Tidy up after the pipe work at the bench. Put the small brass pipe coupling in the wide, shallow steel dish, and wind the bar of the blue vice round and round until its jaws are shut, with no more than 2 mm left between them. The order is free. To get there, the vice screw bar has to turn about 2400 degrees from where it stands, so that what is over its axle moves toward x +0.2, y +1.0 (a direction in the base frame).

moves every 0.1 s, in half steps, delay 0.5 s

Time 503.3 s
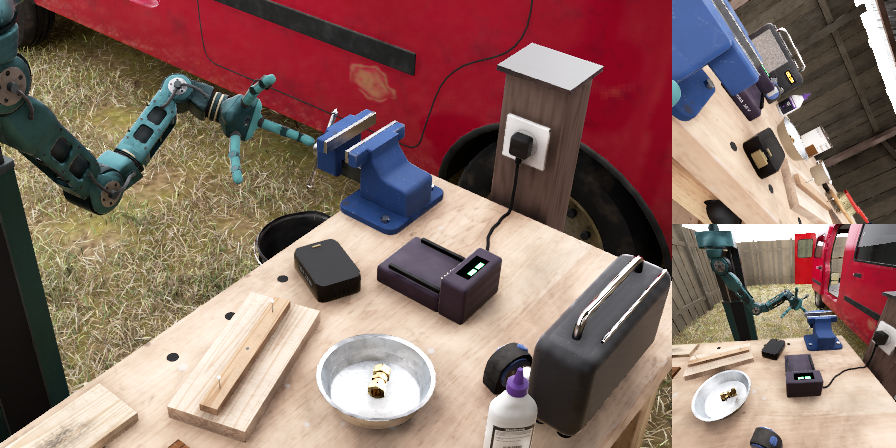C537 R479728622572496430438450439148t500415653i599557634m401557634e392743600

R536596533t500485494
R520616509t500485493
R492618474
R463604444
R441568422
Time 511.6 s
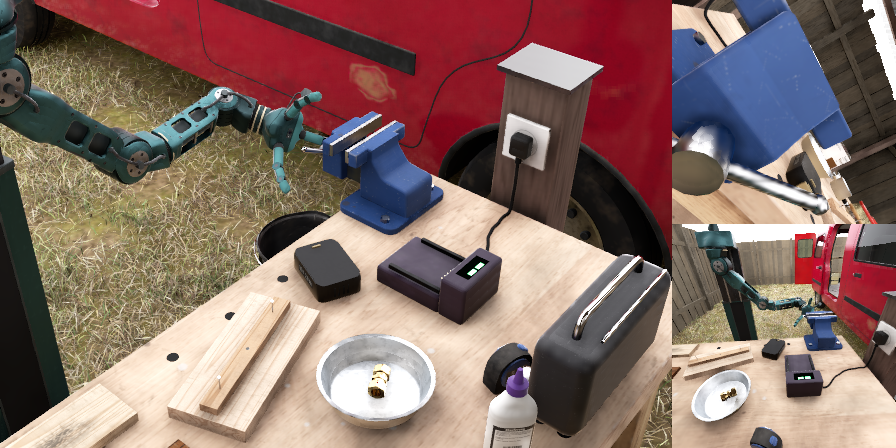C537 R497743630573496431439451438148t500391635i595555637m406555637e403734607

R457406451t500507505
R481388482t500509506
R512388519t500510506
R539402548t500510507
R560434572t500510506
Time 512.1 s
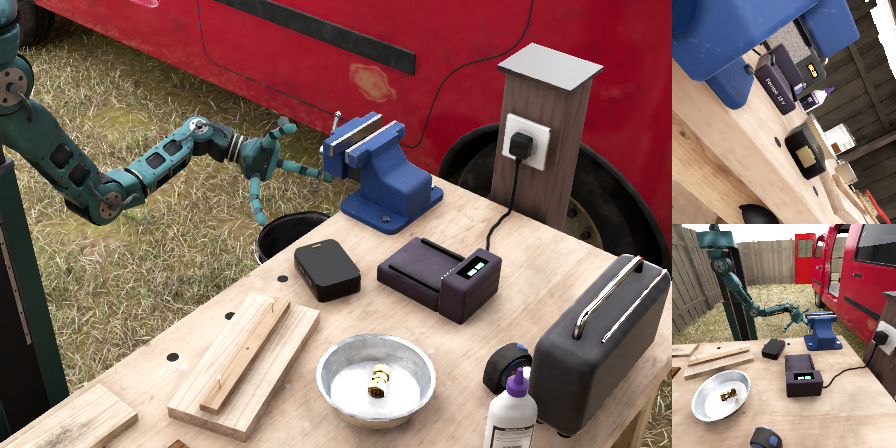C537 R484750614573497431439452437148t500387632i595555637m406555637e389748591

R573470582t500506504
R572516579
R562546564t500494497
R540544539t500490494
Rt500488492
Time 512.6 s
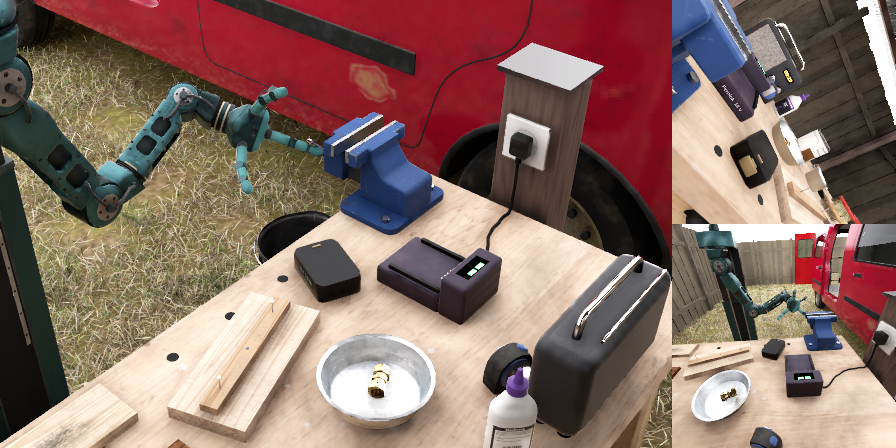C537 R483726613572497431440447440148t500396638i595555637m406555637e395743597

Rt500487492
Rt500488492
Rt500489492
R502512508t500491493
R509540517t500492493
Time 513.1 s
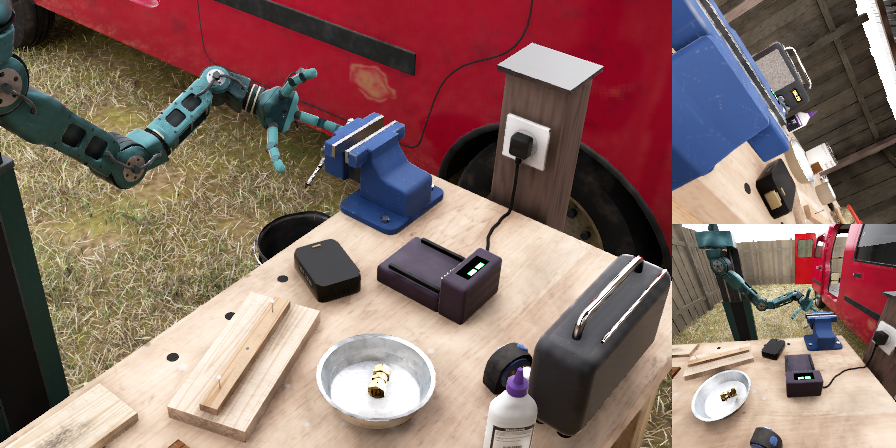C537 R496730628572496431439450439148t500401641i595555637m406555637e403734606

R513572521
R503600502t500491493
R485610475t500490493
R460598442t500492494
R441570419
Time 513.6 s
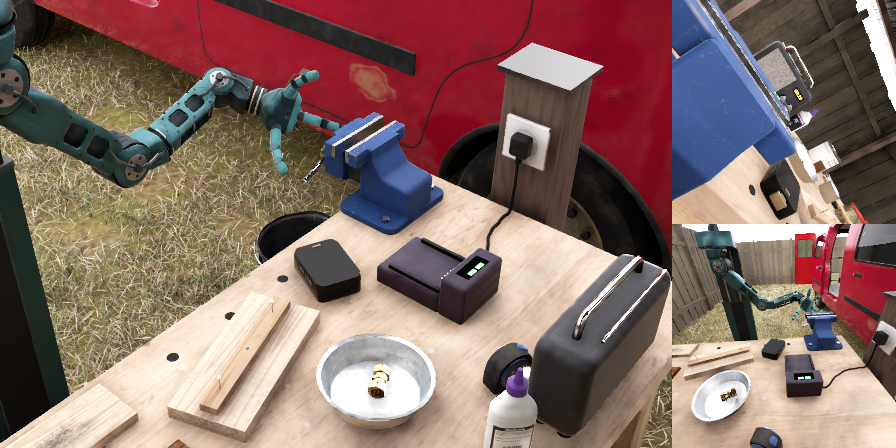C537 R496730627572496430438451439148t500393636i595555637m406555637e403734606

R428526409
R425484410t500498497
R437442426t500500498
R455410446t500502500
R484390479t500503500
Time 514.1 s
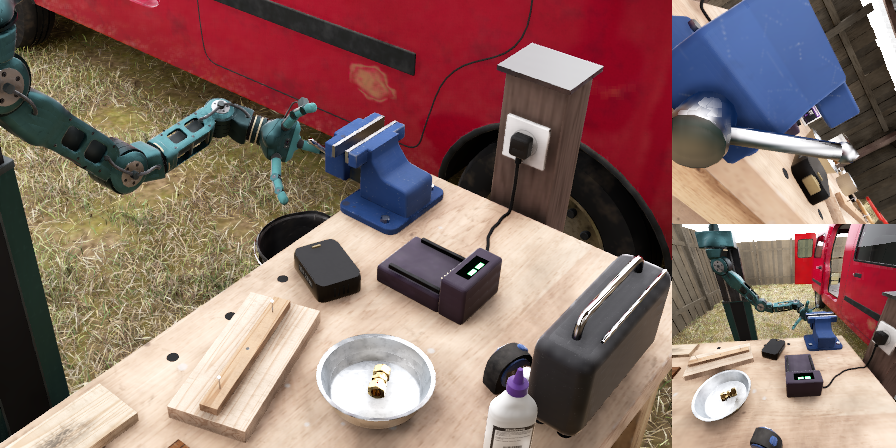C537 R494748624572496431437454437148t500389634i595555637m406555637e400738602

R511388513t500503501
R538406550t500503501
R556432574t500503501
R569474589t500502501
R575520590
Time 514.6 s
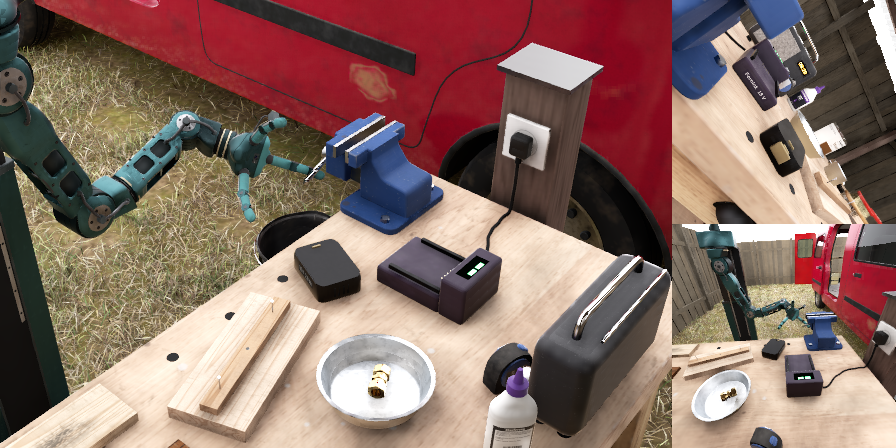C537 R480742608573497431439451438148t500387632i595555637m406555637e386750586

R565568575
R550602550t500491495
R521622512t500489494
R495622476t500488492
R465604440t500489492
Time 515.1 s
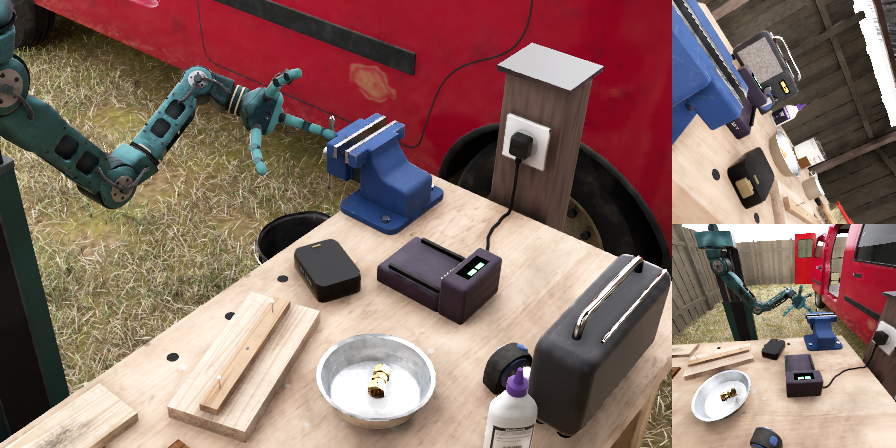C537 R489724618572496430439447441148t500396637i595555637m406555637e398740601

R444578418t500490493
R431538409
R426496408
R435450420t500500499
R448418439t500502500
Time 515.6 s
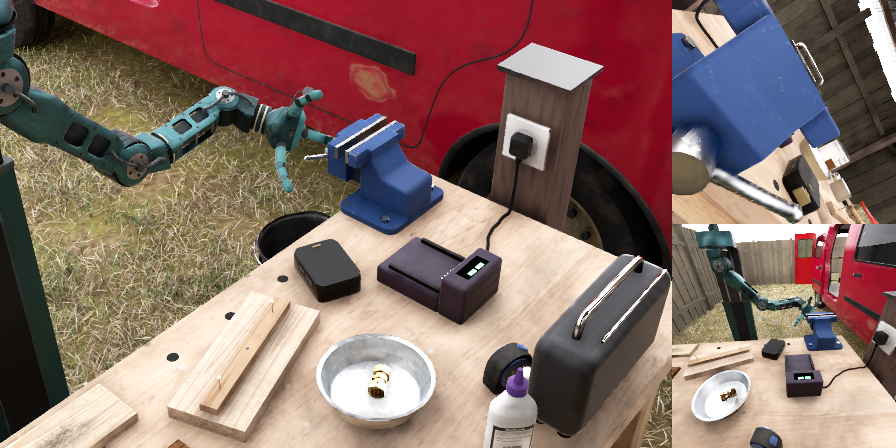C537 R497745626572496431438453437148t500394636i595555637m406555637e401738602

R477396472t500503501
R506390506t500504502
R535404544t500504502
R554428571t500504502
R568470586t500504502
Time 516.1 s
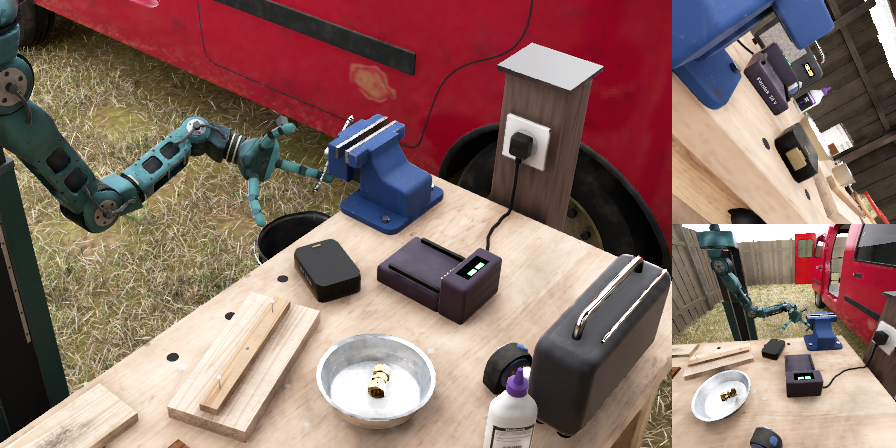C537 R484747609573497431439452437148t500385631i595555637m406555637e388749588

R572514591
R566562578
R553598556t500492496
R527622518t500489494
R499626481t500487492
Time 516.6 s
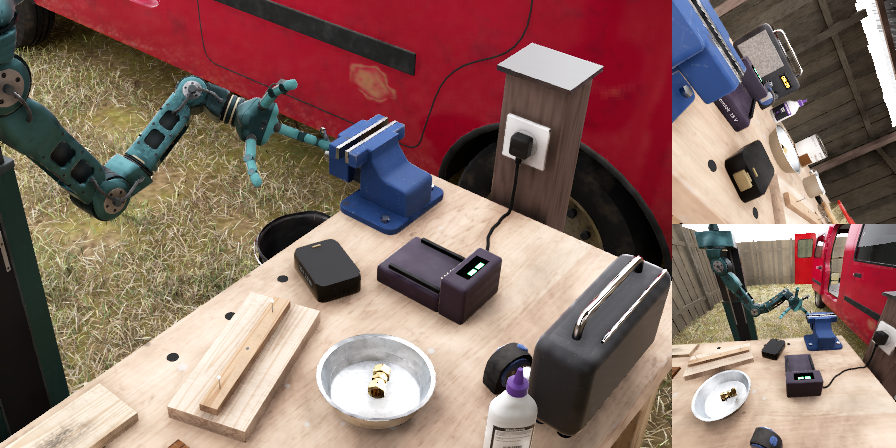C537 R487725613572496431440446441148t500393635i595555637m406555637e395743596

R470610445t500488491
R447584420t500490492
R431546409t500493494
R423506406t500497497
R430458417t500499498
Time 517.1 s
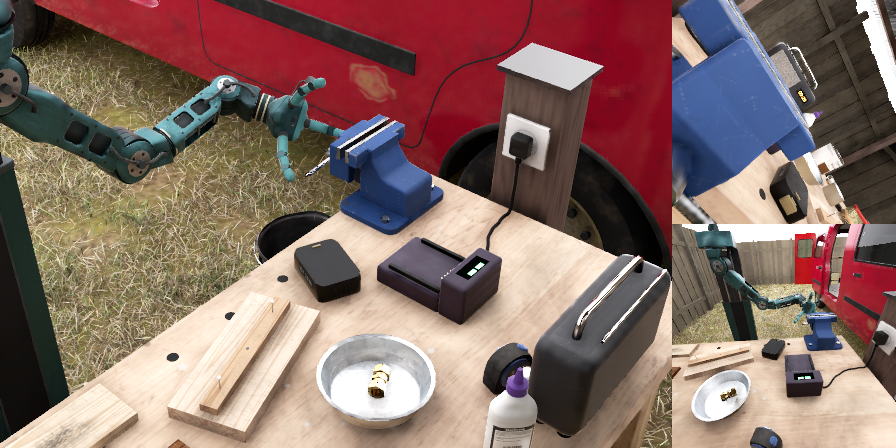C537 R500736628572495431438452439148t500398640i595555637m406555637e405733607

R444422437t500501500
R473398468t500502500
R500392500t500503501
R531402539t500503501
R551426567t500503502
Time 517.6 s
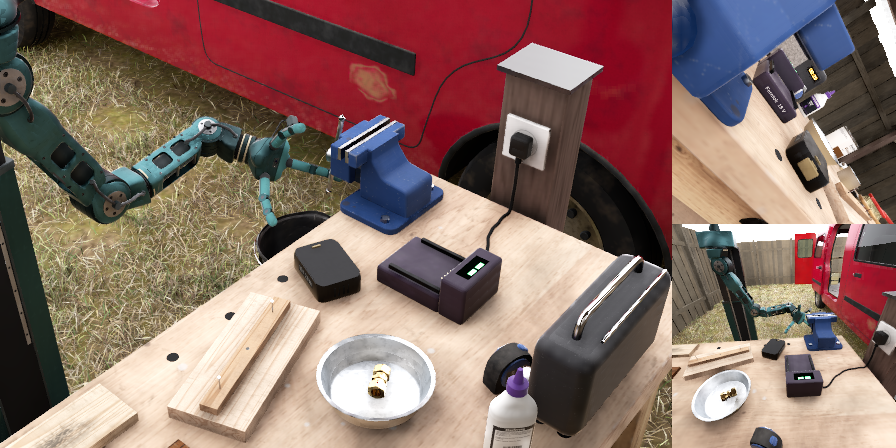C537 R489749612573497431438454437148t500386632i595555637m406555637e392747591

R565466587t500503502
R574508592
R568558582
R555594560t500492495
R528620523t500490494
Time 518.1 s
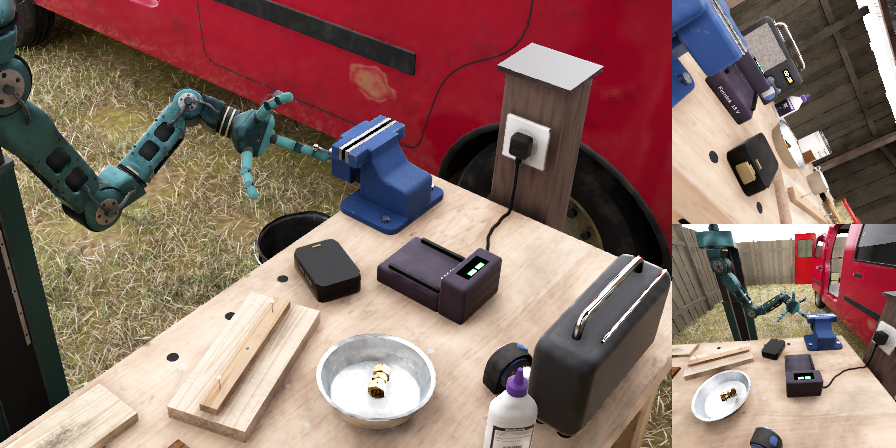C537 R485728608572497431440447440148t500389633i595555637m406555637e392746591

R503628488t500488492
R472616449t500488492
R449592424t500489492
R432554410t500492494
R425516407t500497497
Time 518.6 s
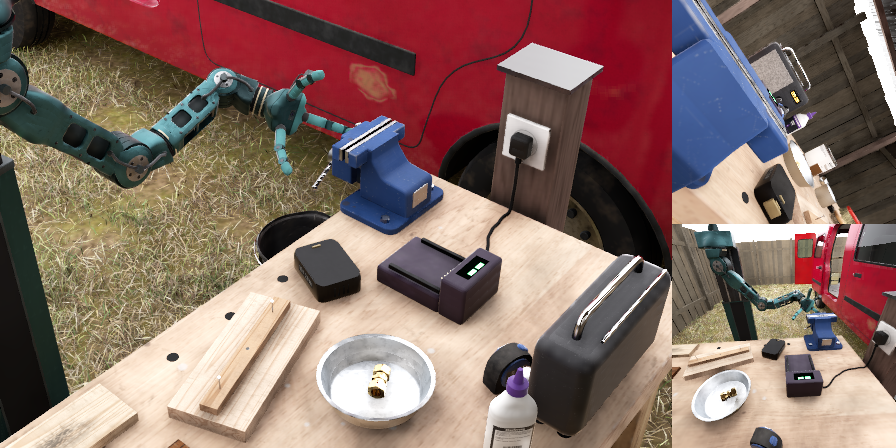C537 R501733626572495431438451439148t500399640i595555637m406555637e405733606

R431480420t500500499
R446458438t500502500
R468452460t500502500
R484458477t500503501
R493476489t500503501
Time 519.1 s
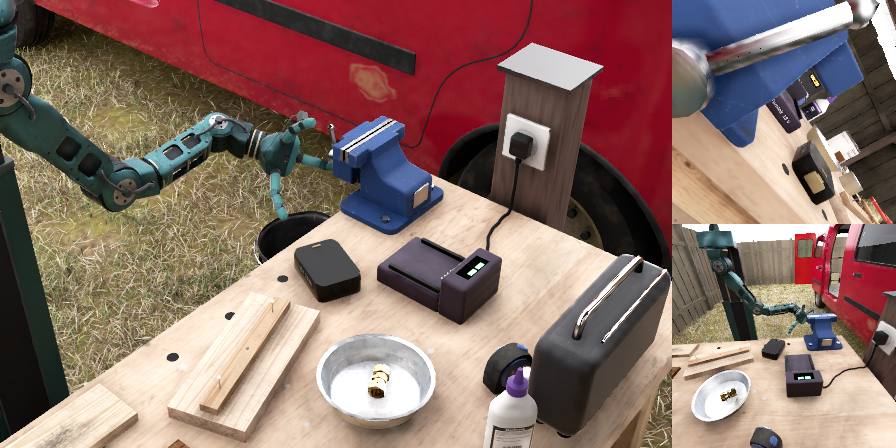C537 R492750614572496431438454437148t500386632i595555637m406555637e393746591

Rt500503502
Rt500503502
Rt500504503
hold
R497496494t500505503
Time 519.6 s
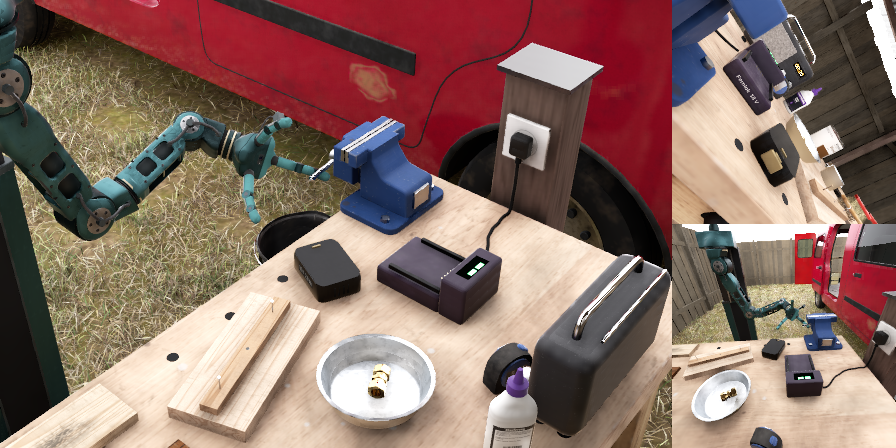C537 R484741604573497431439450438148t500388632i595555637m406555637e388750585

R496492495t500505504
R496492495t500506504
hold
Rt500507505
Rt500507505
R494496494t500508506
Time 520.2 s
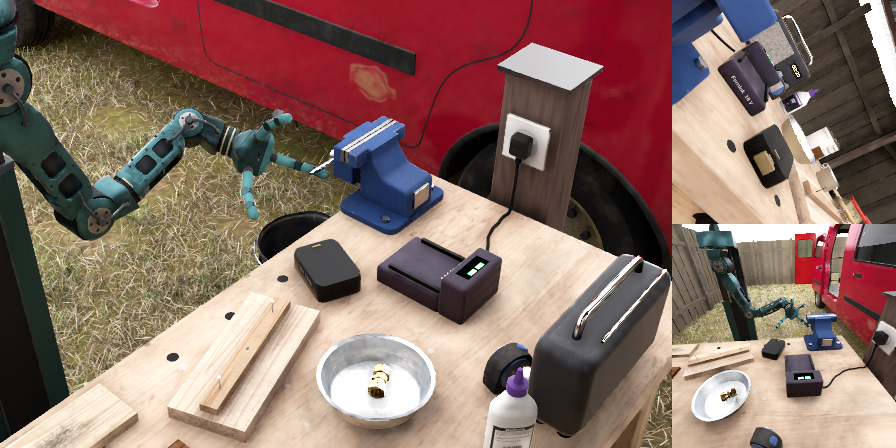C537 R484740604573496431440449439148t500389633i595555637m406555637e388750585

R488508500t500509506
R481520509t500509507
R464524523t500509506
R449522535t500504503
R442516547t500497498
R443508550t500494496
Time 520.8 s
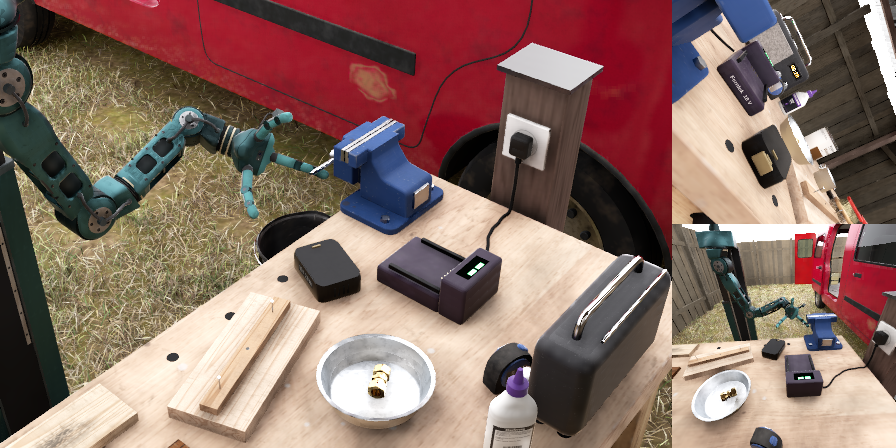C537 R483740604572496431439448440148t500390634i595555637m406555637e388750586

R448504546t500494496
R456502535
R473500519
hold
hold
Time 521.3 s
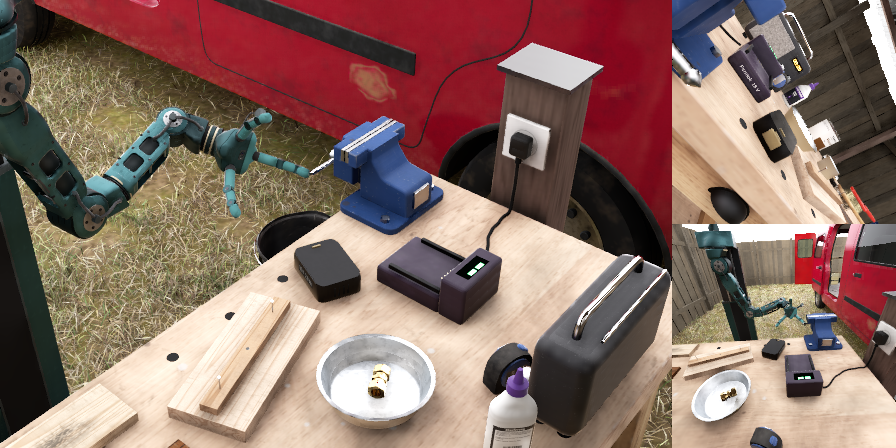C537 R471743613572496431439450439148t500395638i595555637m406555637e383750588

R502500501
hold
hold
hold
hold
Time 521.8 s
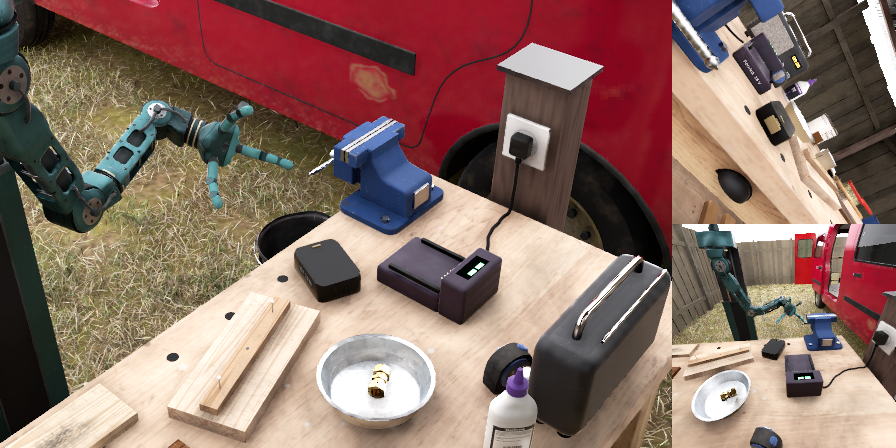C537 R465744618572496431439450439148t500392636i595555637m406555637e382749590

hold
hold
hold
hold
hold
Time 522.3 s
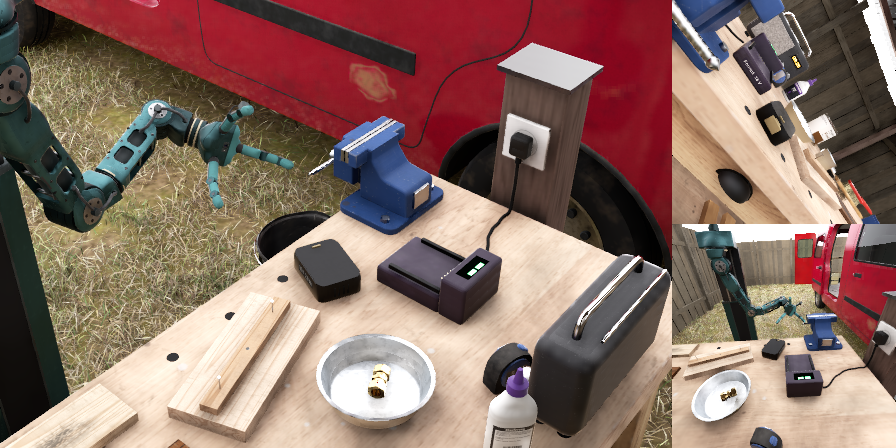C537 R465744618572496431439450439148t500392636i595555637m406555637e382749590

hold
hold
hold
hold
hold
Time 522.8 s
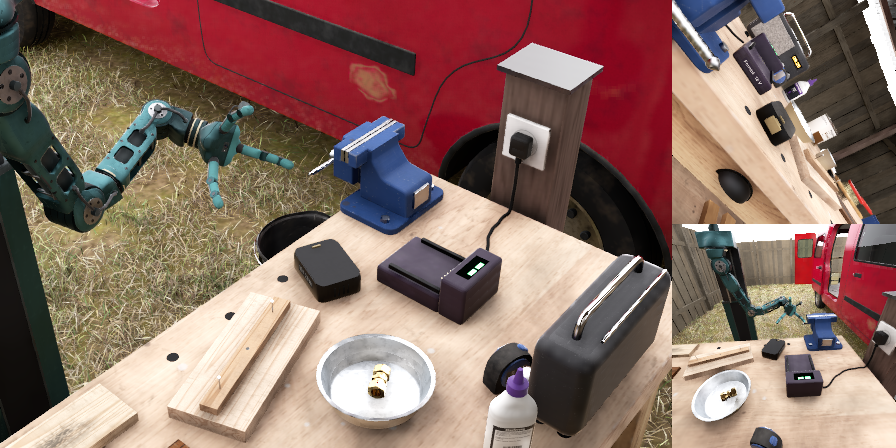C537 R465744618572497431439450439148t500392636i595555637m406555637e382749590

done
